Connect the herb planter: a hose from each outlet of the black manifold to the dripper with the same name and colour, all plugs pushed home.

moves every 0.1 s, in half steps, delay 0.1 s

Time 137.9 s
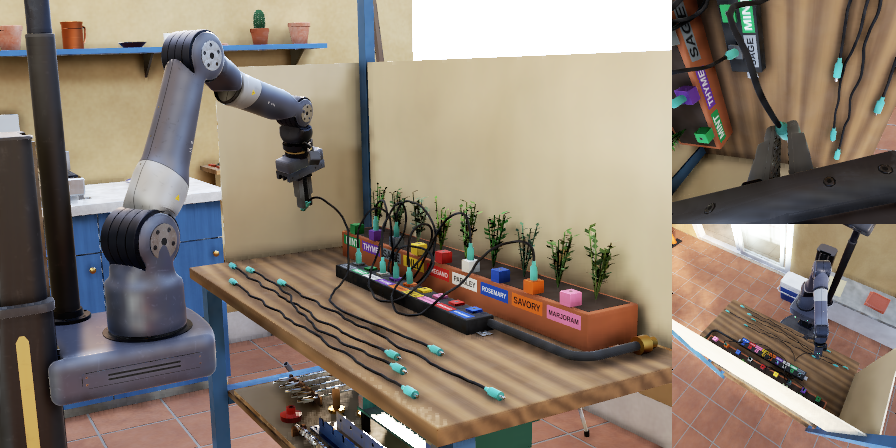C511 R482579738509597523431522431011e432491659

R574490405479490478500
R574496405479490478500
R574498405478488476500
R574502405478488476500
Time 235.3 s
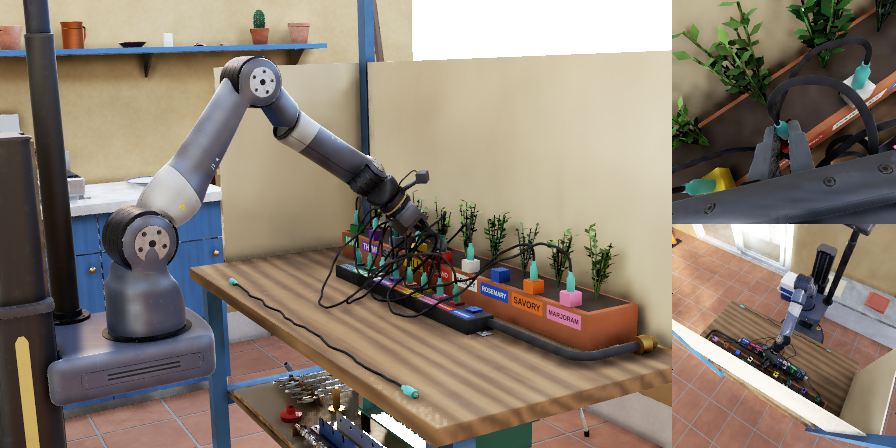C511 R555599703570570509512501401012e459505660

R498496499500500500500
R497494500
hold
hold
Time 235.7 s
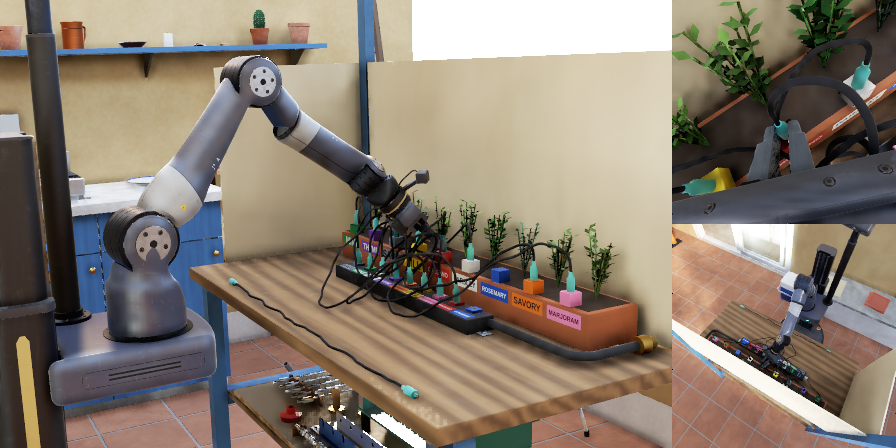C511 R555599703570571509512500401012e459505660

R498498499
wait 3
R498498499500500500510
R498498499500500500508
hold
hold
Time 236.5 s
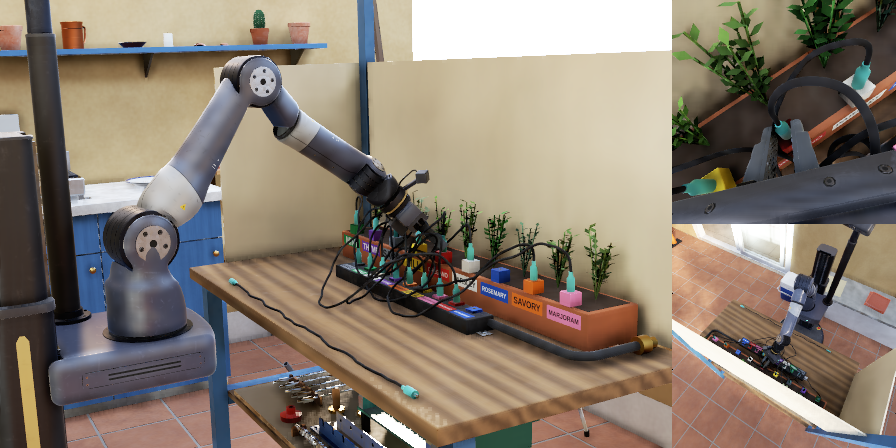C511 R555598703570571509512500401020e459505660

R495494496
R485482497
R474466496
R460450493
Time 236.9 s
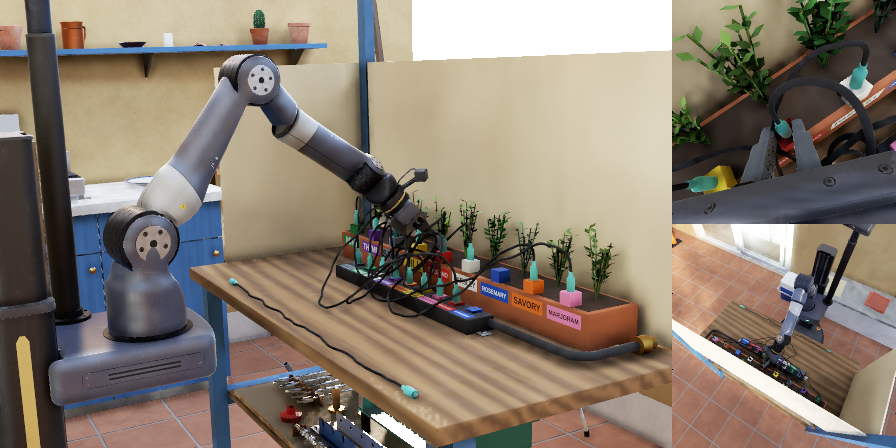C511 R553596703570571509512500401020e456502659

R450440491496498499500
R445436487481492499500
R446436483470488500500
R448438472466486503500
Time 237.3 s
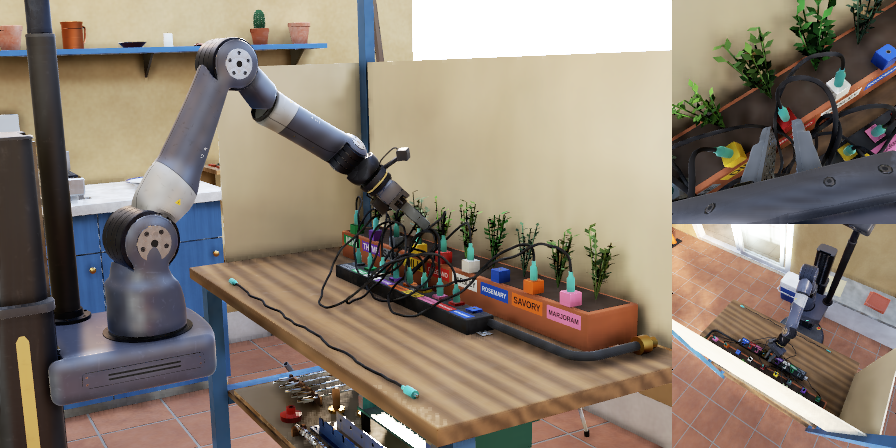C511 R542583701571571505516491402020e444493654

R453444459466486503500
R462456440466486503500
R470468426466486503500
R478478418466486505500
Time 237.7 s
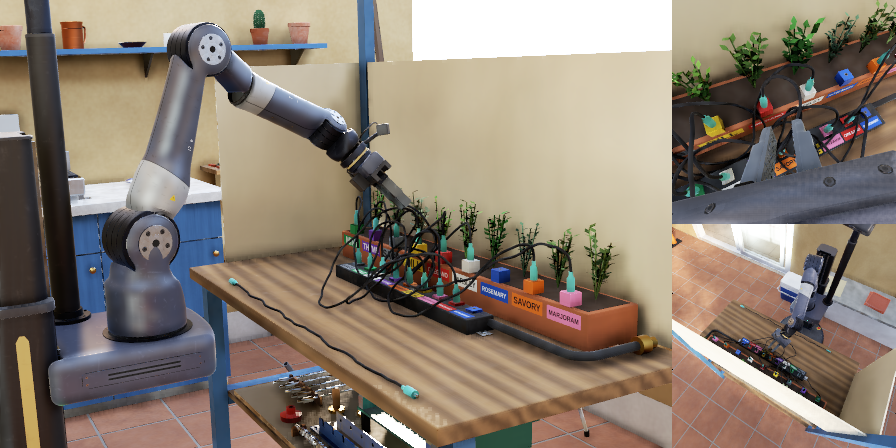C511 R533572690569572495527467410020e434487646

R483488414467486508500
R485496415467486508500
R486500413467486508500
R489504413469486509500
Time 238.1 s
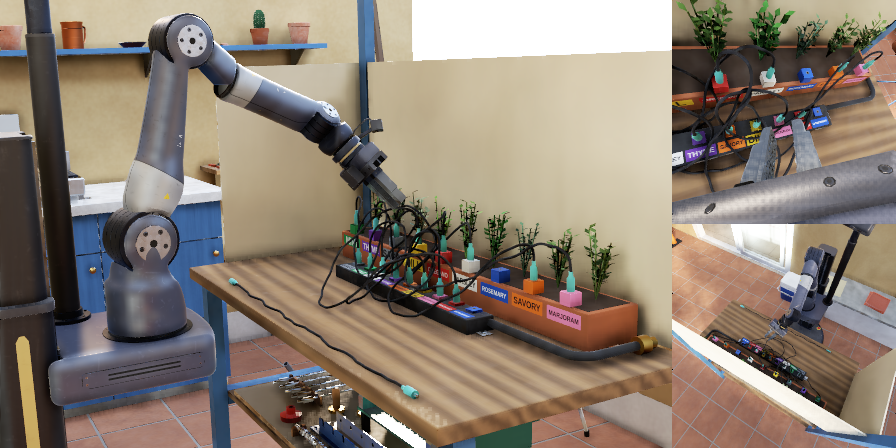C511 R529570672567573484539447425020e428485639

R490508411469486509500
R489510413467486511500
R488512415469486512500
R488514415471484513500
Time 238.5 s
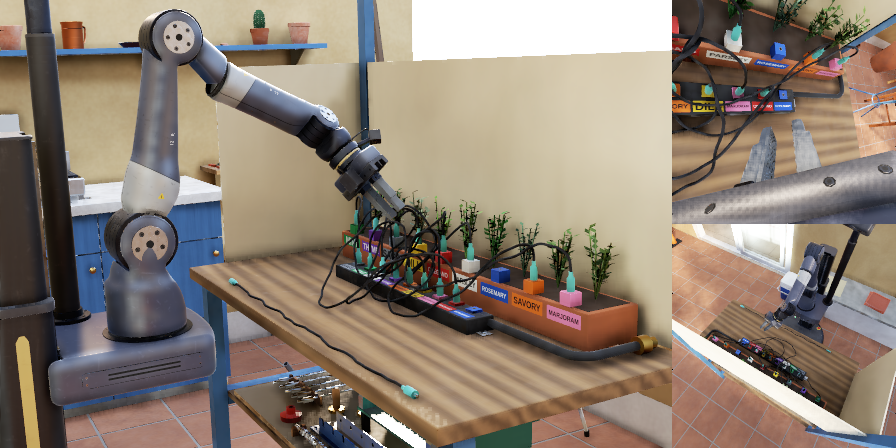C511 R527572653564573474552435444020e426484635

R489516413469484515500
R491516414469486515500
R489518416471486516500
R488520415473484517500
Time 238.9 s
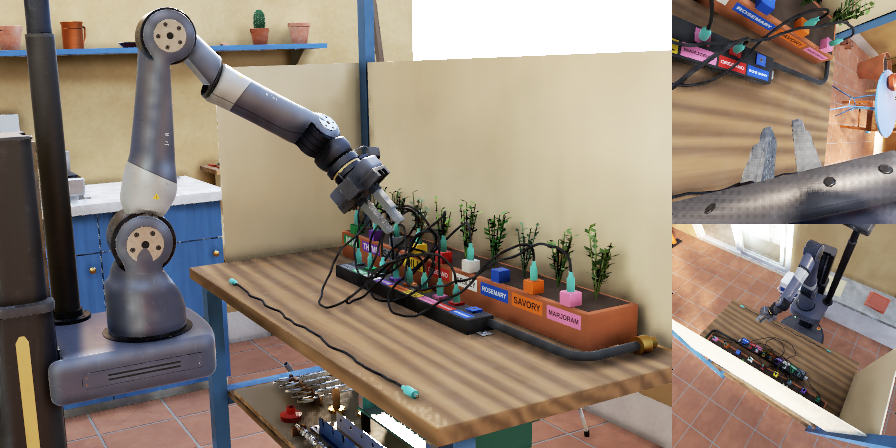C511 R525575634559573465565431467020e425483632

R488522417473484517500
R489522416472484519500
R490524419473484520500
R488526417475484521500
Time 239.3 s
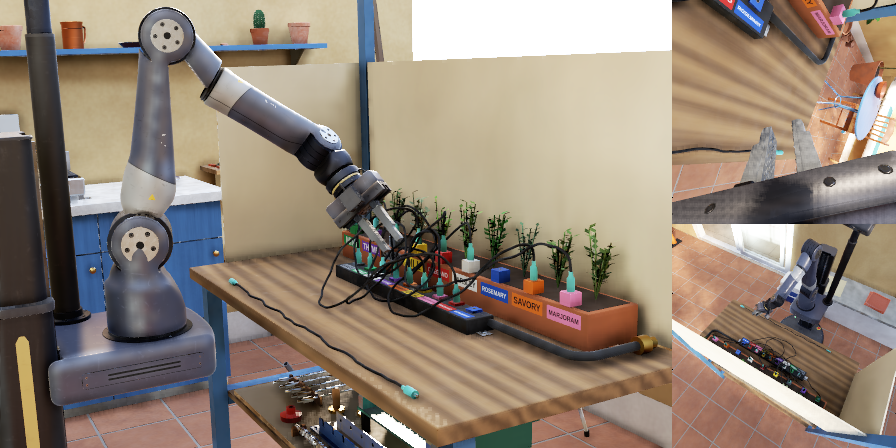C511 R523580615554573457577437490020e427484629

R488530417475486521500
R490532419475484521500
R490532421476484522500
R490534421478484524500
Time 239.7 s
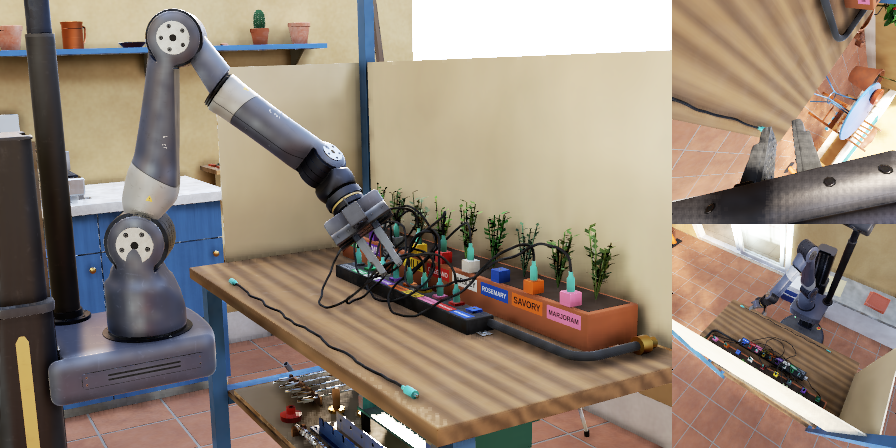C511 R521587598548572450586451511020e434485626

R492538423478484524500
R492544425478484524500
R493550428480484525500
R497554433481484526500
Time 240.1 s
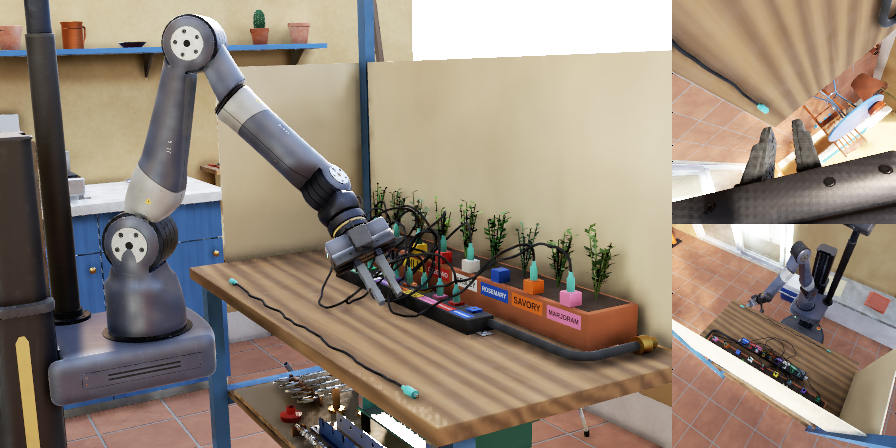C511 R519597581541572444591471529020e444489620

R501556441481484526500
R501558451482484524500
R503554462486488519500
R504544474491492516500
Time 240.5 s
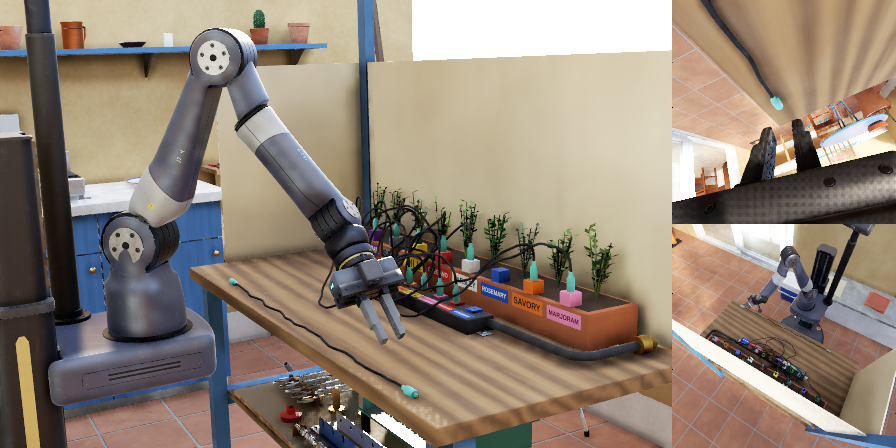C511 R519609568535571439590493543020e457496614

R503530485495494511500
R503518492
R501510496
hold
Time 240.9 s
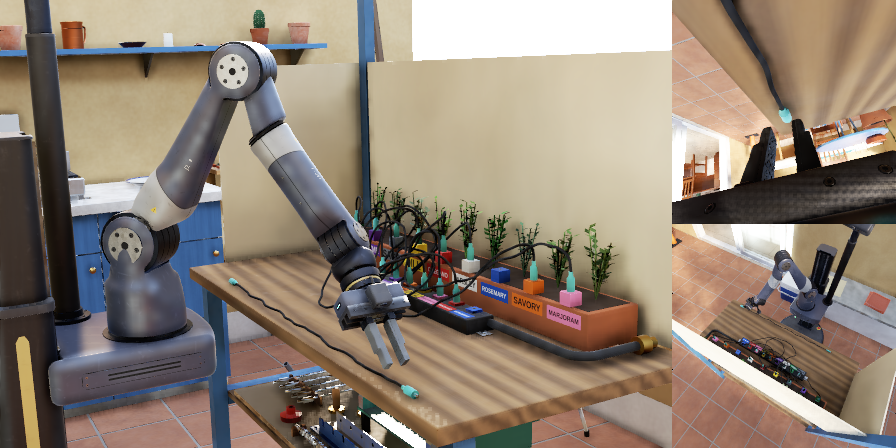C511 R520616565532571438589500546020e461500612

hold
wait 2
R499500502
R500500503
hold
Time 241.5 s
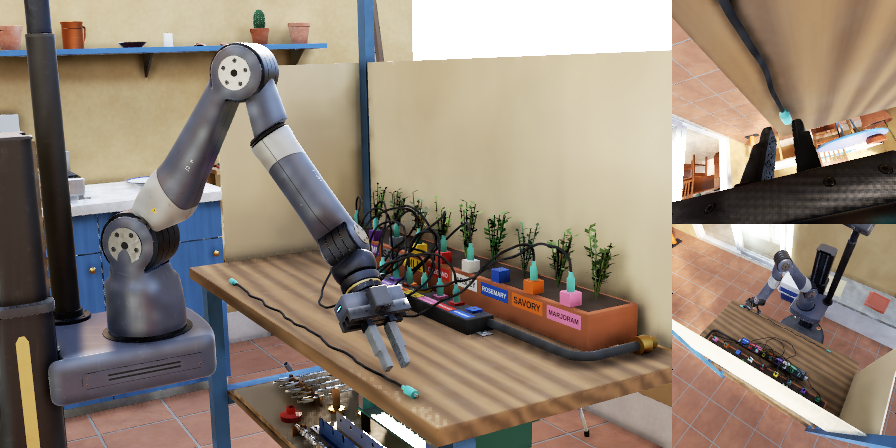C511 R520616565532571438589500546020e462500612

hold
hold
R508512486
R517526473500502500500
R517530470
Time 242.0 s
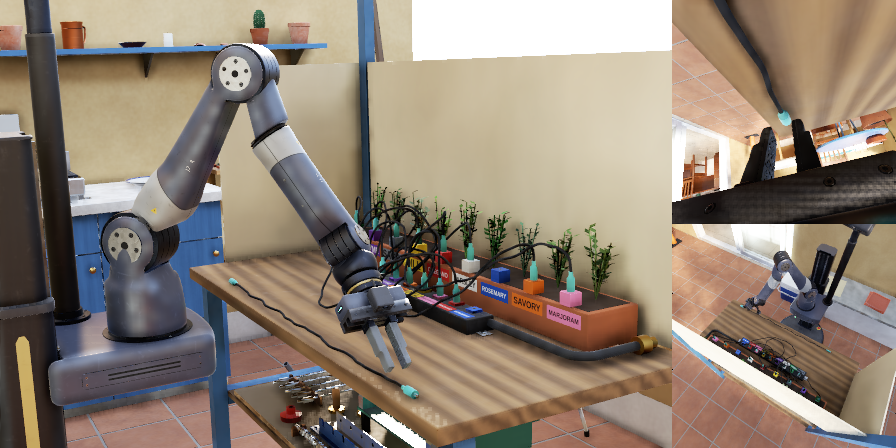C511 R522618563532571438589500546020e464503610

R513526475
R508520481
R505516486
hold
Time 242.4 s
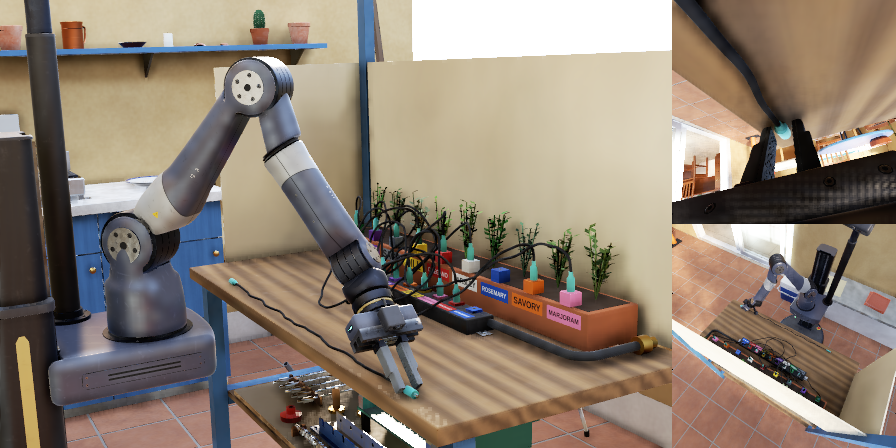C511 R525623558532571437589500545020e468507607

R500506497500500500480
hold
hold
hold
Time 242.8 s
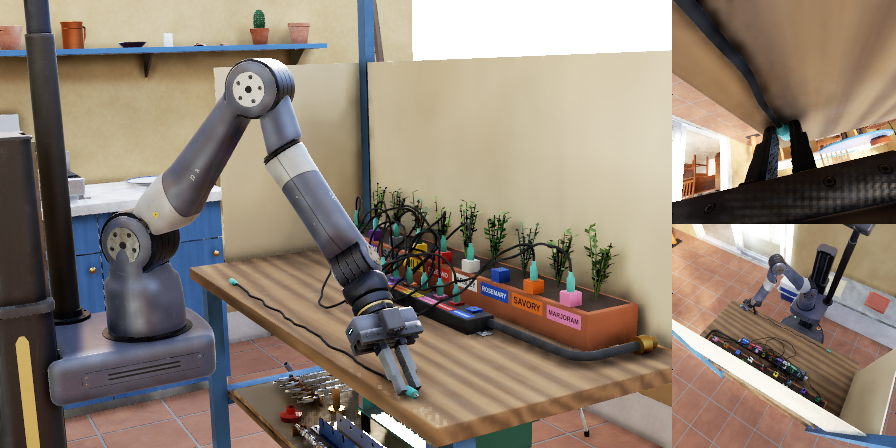C511 R524623558532571437589500545012e468507607

R503504500
R501492498
R501478498501502498500
R500454500502510497500
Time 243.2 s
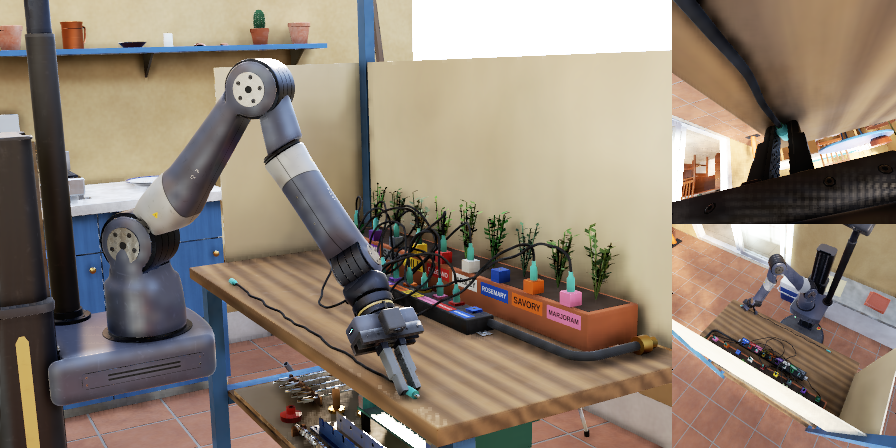C511 R525622558531571437589500545011e467505607

R500438503504516495500
R502424504506522492500
R504420508506524492500
R509416521510528493500
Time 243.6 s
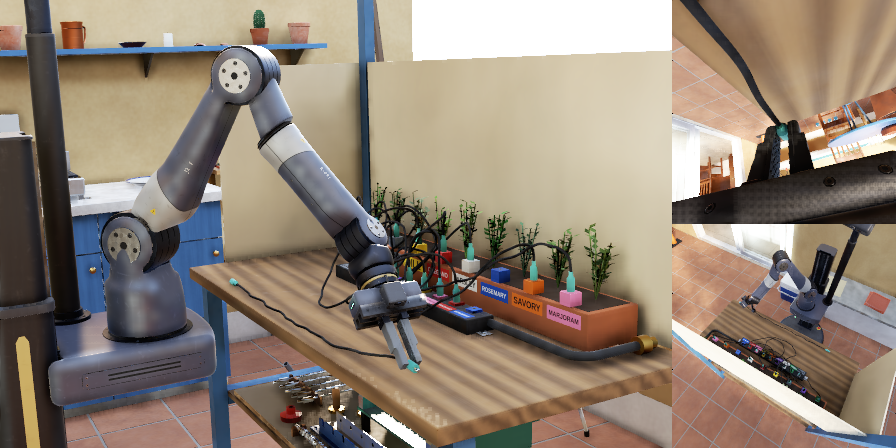C511 R525608558526572436594494532011e459498612

R517418537513528492500
R525422550516528492500
R533426561519530494500
R538434570522528494500
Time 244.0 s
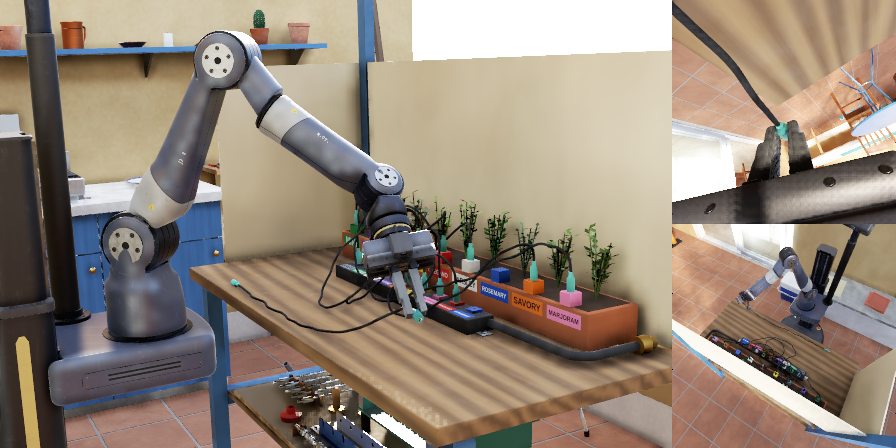C511 R530590567517577439599487511011e453494618

R540442574524526495500
R542448578526524494500
R544454579527522493500
R546460580529520494500
